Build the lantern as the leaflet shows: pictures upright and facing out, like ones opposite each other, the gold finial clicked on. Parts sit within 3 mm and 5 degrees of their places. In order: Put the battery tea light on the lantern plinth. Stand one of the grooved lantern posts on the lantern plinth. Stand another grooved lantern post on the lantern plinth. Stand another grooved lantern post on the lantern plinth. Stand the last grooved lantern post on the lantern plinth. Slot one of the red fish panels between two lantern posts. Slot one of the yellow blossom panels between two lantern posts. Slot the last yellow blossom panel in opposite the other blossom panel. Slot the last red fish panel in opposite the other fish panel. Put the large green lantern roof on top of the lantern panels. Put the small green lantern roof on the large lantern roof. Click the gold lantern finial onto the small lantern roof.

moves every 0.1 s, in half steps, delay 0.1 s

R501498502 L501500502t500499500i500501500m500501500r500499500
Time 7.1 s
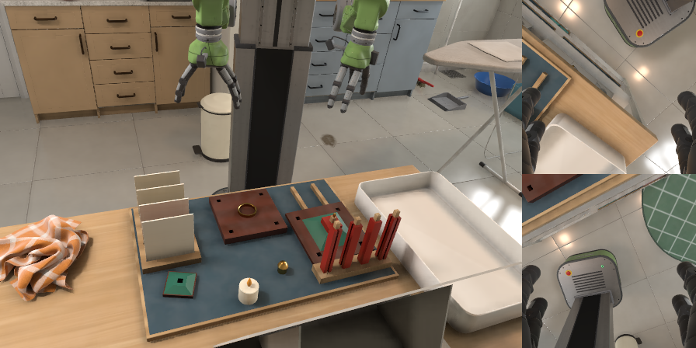C536 R475613485501600499400501509126t518426647i518574647m482574647r482426647e477577558 L567613501497600499553502585126t518574647i518426647m482426647r482574647e575579573

R509498495t500506500i500494500m500494500r500506500 L505498492t500494500i500506500m500506500r500494500
R522500482t500512500i500489500m500489500r500511500 L513498478t500488500i500512500m500512500r500488500
R534500471t500511500i500489500m500489500r500511500 L519500465t500489500i500511500m500511500r500489500
R541500464t500509499i500490499m500490499r500510499 L523500456t500491500i500511500m500511500r500489500
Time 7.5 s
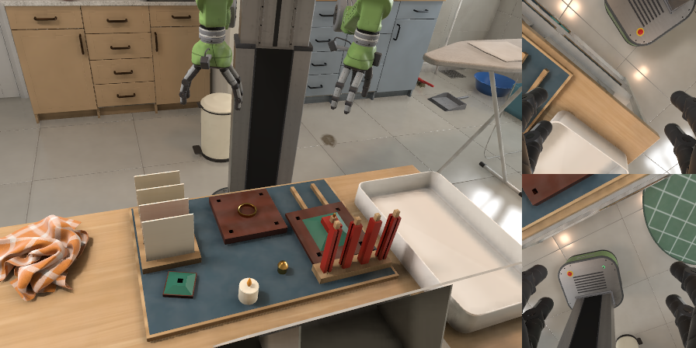C536 R479613482501600500400501509110t518437647i518563647m482563647r482437647e477577554 L569613497497600500553502585110t518563647i518437647m482437647r482563647e575578568

R545498459t500506500i500489500m500489500r500511500 L526498454t500494500i500511500m500511500r500489500
R545498459t500505500i500489500m500489500r500511500 L528498453t500495500i500511500m500511500r500489500
R540498465t500505500i500488500m500488500r500512500 L526498454t500495500i500511500m500511500r500489500
R531498474t500507500i500489500m500489500r500511500e510496473 L526498454t500493500i500511500m500511500r500489500
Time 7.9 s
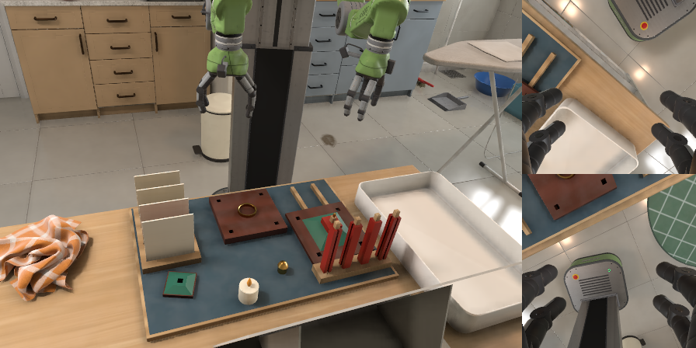C536 R489613473500600500400500509089t518445647i518550647m482550647r482450647e479577544 L575613486496600500553502585089t518555647i518450647m482450647r482550647e575578558

R521498485t500508500i500489500m500489500r500511500 L523498461t500492500i500511500m500511500r500489500
R509498495t500508500i500489500m500489500r500511500 L517498469t500492500i500512500m500512500r500488500
Rt500509500i500495500m500495500r500505500 L510498482t500491500i500512500m500512500r500488500
Rt500509500i500495500m500495500r500505500 L505496492t500491500i500512500m500512500r500488500
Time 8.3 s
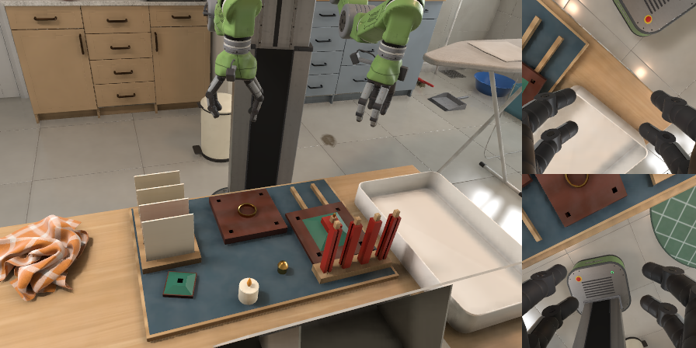C536 R491613470500600500400501509067t518455647i518538647m482538647r482462647e480576542 L579613479496600500553502585065t518545647i518464647m482464647r482536647e577577551

Rt500509500 Lt500492500i500512500m500512500r500488500
Rt500503500i500493499m500493499r500507499 Lt500489500i500513500m500513500r500487500
Rt500512498i500479496m500479496r500521496 Lt500488500i500506500m500506500r500494500
Rt500502500i500498500m500498500r500502500 L499500503t500488500i500506500m500506500r500494500
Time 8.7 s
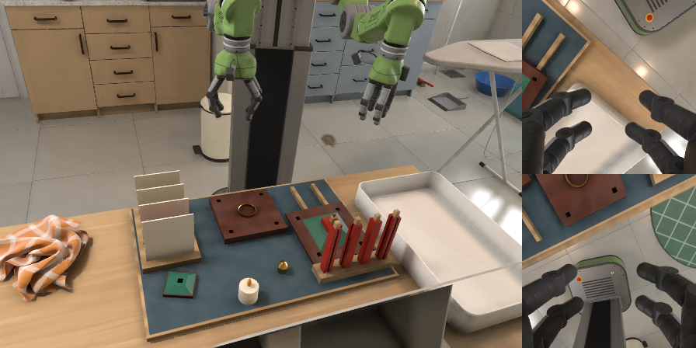C536 R491613470501600500400501509048t518464646i518529646m482529646r482471646e480576542 L579613478497600500553502585038t518532647i518478647m482478647r482522647e577577551

Rt500501500i500506501m500506501r500494501 Lt500487500
R499498503t500497501 Lt500493498i500514496m500514496r500486496
Lt500498500i500501500m500501500r500499500
Lt500496499i500504499m500504499r500496499
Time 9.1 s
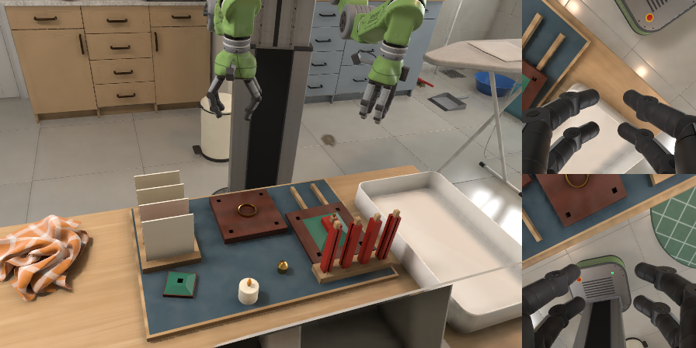C536 R491613470501600500400501509053t518465647i518534647m482534647r482466647e480576542 L579613478497600500553502585019t518521646i518486645m482486645r482514645e577577551

Lt500498500i500495501m500495501r500505501
hold
B500499500
R499498503 B502494503
B505485507
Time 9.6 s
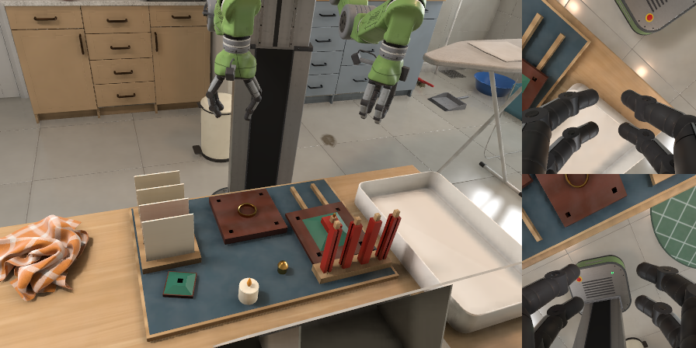C536 R491613470501600500400501509053t518465647i518535647m482535647r482465647e479576542 L579613478497600500553502585021t518519646i518482646m482482646r482518646e576577551

B508474512
B511464516
B514455520
B517448522
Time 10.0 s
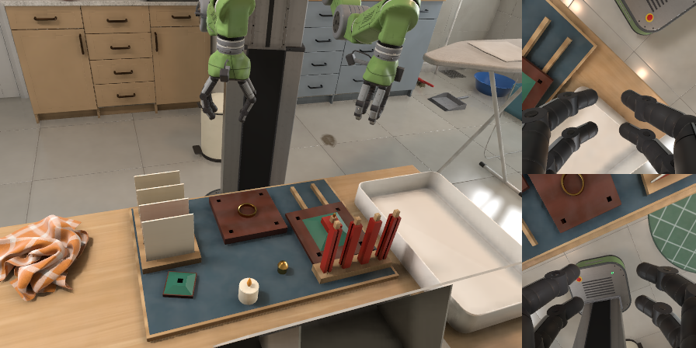C536 R484613464500600499400500505053t518465647i518535647m482535647r482465647e467576534 L572613476496600499549502587021t518519646i518481646m482481646r482519646e563577547

B519444525
B520441527
B520439527
B520440527
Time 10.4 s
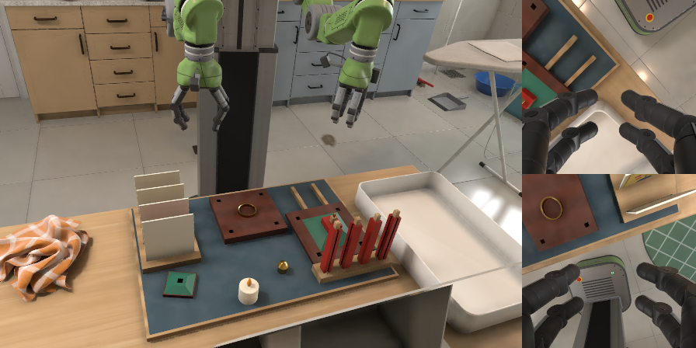C536 R469613450501600500400501498053t518465647i518535647m482535647r482465647e448576518 L556613469497600499542502591021t518519646i518481646m482481646r482519646e542577539

B519442526
B517446524
B515452522
B513459519
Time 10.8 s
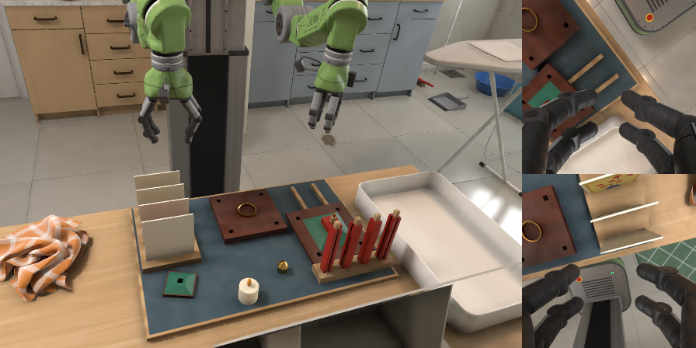C536 R456613436501600500401501490053t518465647i518535647m482535647r482465647e430576503 L541613461497600499535502594021t518519646i518481646m482481646r482519646e523577531

B510467514
B507478510
B504488505
hold
